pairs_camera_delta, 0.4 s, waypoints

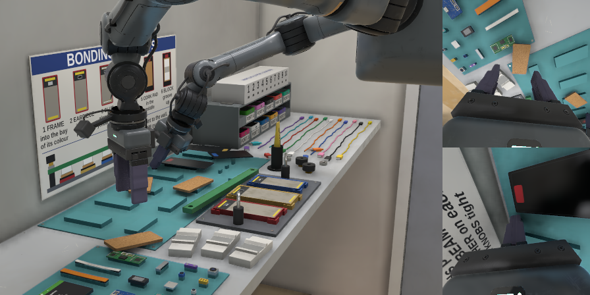R -179 42 1575, -49 76 43, 77 61 -19, 0. L -168 80 1070, 0 96 27, -51 -23 83, 67. Base. Camera 476, 0 -96 -27

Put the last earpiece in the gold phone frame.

R: position x=+28 y=+7 z=-15 rotation rx=-0.1 ry=+0.1 rz=-0.4 | L: position x=+0 y=+0 z=+0 | base forward=+0 left=+0 turn_left=+0.0
